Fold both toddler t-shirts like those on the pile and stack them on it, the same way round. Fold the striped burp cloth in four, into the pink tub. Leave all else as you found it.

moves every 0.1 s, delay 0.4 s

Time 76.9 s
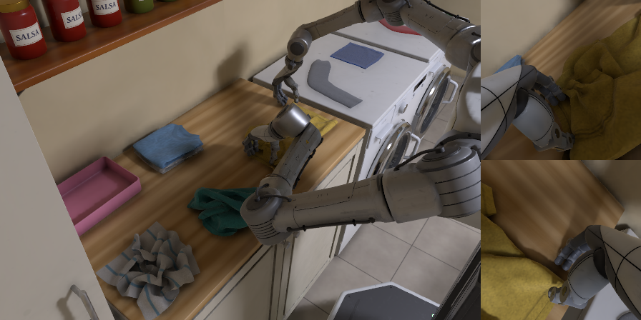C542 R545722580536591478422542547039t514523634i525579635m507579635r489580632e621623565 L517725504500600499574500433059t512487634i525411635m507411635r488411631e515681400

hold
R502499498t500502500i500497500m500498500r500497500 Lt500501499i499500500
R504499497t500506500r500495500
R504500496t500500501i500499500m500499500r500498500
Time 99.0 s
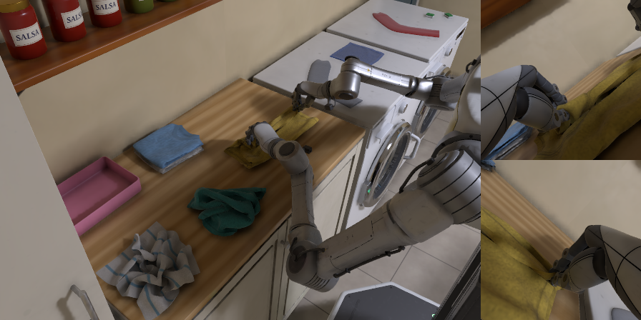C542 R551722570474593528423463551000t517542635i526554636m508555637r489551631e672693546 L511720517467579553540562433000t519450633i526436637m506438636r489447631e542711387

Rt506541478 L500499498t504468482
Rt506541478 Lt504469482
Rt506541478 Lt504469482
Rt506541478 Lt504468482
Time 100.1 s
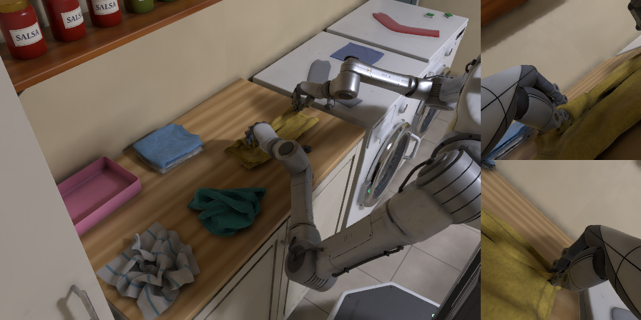C542 R551722570475593527423464552000t517543635i529553635m507555637r489553631e672693546 L511720517468580552541560432000t519450633i528437637m507438637r489446631e541710387

R501496498498499499500t500497499i498504498m500505499r500505500 L502497498497500499500t498509500i499495499m500494500r500494500
R501497498498499499500i499503499m500502500r500503500 L501497498497500499500t500501500i500499500m500499500r500499500
R501496498498500498500t499494500i500506500m500505501r500505500 L502498498497500498500t500501499i501497500m500497500r500497500
R501496498498500498500t499496501i501504501r500504500 L502498498496500497500t500499500i501498501r500498500e490491504
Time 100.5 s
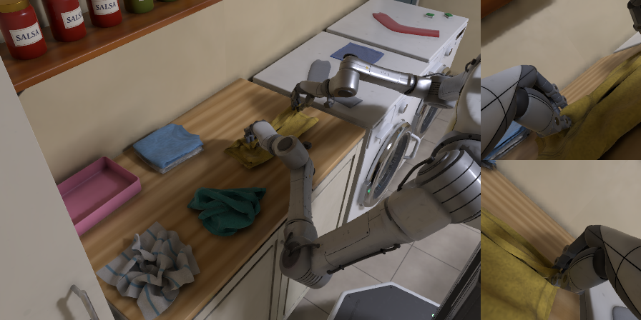C542 R552722570477594524422467553000t517543634i525559636m506558635r489557631e671692547 L511720517471583548543556429006t517461635i524439636m507439636r489438631e538708388

R502496498497499498500t499494501i501505501m500506501r500506500 L502498498493499495500t499504500i500494500m500494500r500494500
R503495498496498497500t500498500i501502500m500503500r500503500 L503498497490498494500t500501500i500498500m500498500r500498500
R503494498496498497500t499495500i501504500m500505500r500505500 L504498497489498493500t499503500i500496500m500496500r500496500
R503493497496498497500t500499500i500501500m500501500r500501500 L505499497488498492500t500501500i500499500m500499500r500499500
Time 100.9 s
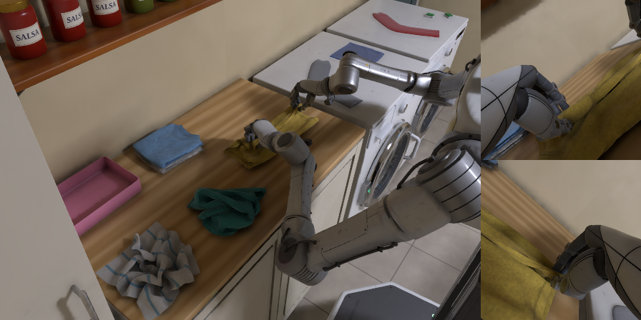C542 R552721569479595521421470553008t517538634i524563635m506563635r489563631e671690549 L512719516473586544544551426014t516465634i525435635m507435635r489434631e536706389

R503493497496498496500t499496500i500503500m500503500r500504500 L506499496488498492500t499504500i500496500m500496500r500496500
R503492498496498496500t500499500i500501500m500501500r500501500e497486510 L507499495488497493500t500501500i500499500m500499500r500499500
R503492498495497497500t499496500i500505500m500504500r500505500e497485510 L507500494488497493500t499504500i500496500m500497500r500497500
R503492498496497497500t500499500i500501500m500501500r500501500 L508499495488498492500t500501500i500499500m500499500r500499500
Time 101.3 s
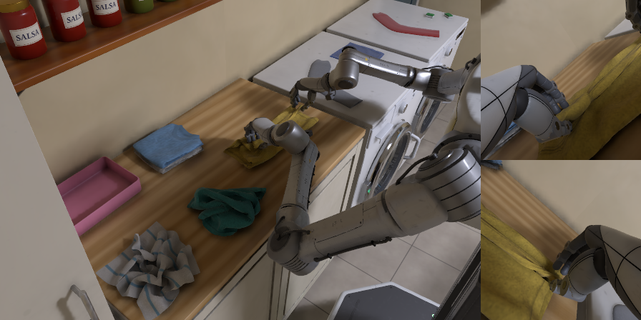C542 R553720569482597516418476553018t516534634i525568635m507568635r489568631e670687551 L514719515481593530551536422021t515468634i525431636m507430635r489430631e531701392

R502492498497498497500t499496500i500504500m500504500r500504500 L508499495488498492500t499504500i500496500m500496500r500496500
R502491499498498497500t500499500i500501500m500501500r500501500 L507499495489498493500t500501500i500499500m500499500r500499500
R503491499498498497500t499496500i500504501m500504500r500504500 L506497494492499495500t499504500i500496500m500497500r500496500e496491511
R503491499498498497500t500499500i500501500m500501500r500501500 L507496493495500497500t500501500i500499500m500499500r500499500e496493505
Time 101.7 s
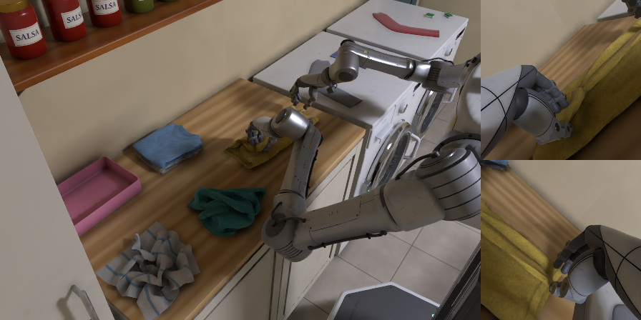C542 R555717568487599509415484551024t515531634i525571635m507571635r489572631e670682555 L517720512491599512557515419028t515471634i525427635m507427635r489427631e528696399

R502490499499497498500t499496500i500504500m500504500r500504500 L507494491497500498500t499504500i500497500m500496500r500496500
R502490499499497498500t500499500i500500499m500501500r500500501 L507493491497500497500t500501500i500499500m500499500r500499500
R502490499499498497500t499496500i500503500m500503500r500503500 L504492493497500497500t499504500i500497500m500497500r500497500
R501490500499498497500t500499500i500501500m500501500r500501500 L502491494497500498500t500501500i500499500m500499500r501500500
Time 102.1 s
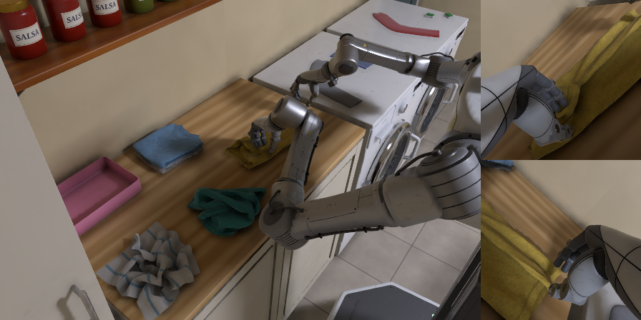C542 R556714568491599505413490549030t515528634i525574636m507574636r489575631e669678557 L520720510500600499559499419034t514474634i525424636m507425635r489424631e527692404

R500490499499497498500t499496500i500504501m500503500r500503500 L500491494499503499500t499504500i500496500m500496500r500497500
R500490498499497499500t500499500i500501500m500501500r500501500 L499491495501506500500t500500499i500499500m500499500r500499500
R500490498500497500500t500497500i500503500m500503500r500503500 L496491494502508501500t500503500i500497500m500497500r500497500
R500489499500497500500t500500499i500501500m500501500r500501500 L495490493503508501500t500501500i500499500m500499500r500499500
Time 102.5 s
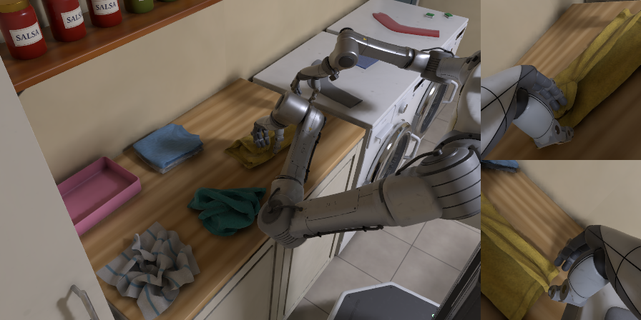C542 R556710568495600503411494546035t514525634i525576635m507577636r489577632e668675559 L523717507504600494559493419039t514477634i525422636m507422635r489421631e525691404

R500489499500497499500t500497500i500503500m500503500r500503500 L494490492503507501500t500503500i500498500m500498500r500497500
R500489498500496499500t500499500i500501500m500501500r500501500 L493490492503507501500t500501500r500499500
R500489498500496499500t500497500i500502500m500502500r500502500 L491490491502508501500t500502500i500498500m500498500r500498500
R500489498499497499500t500499500e495499501 L490489491502508501500i500499500m500499500
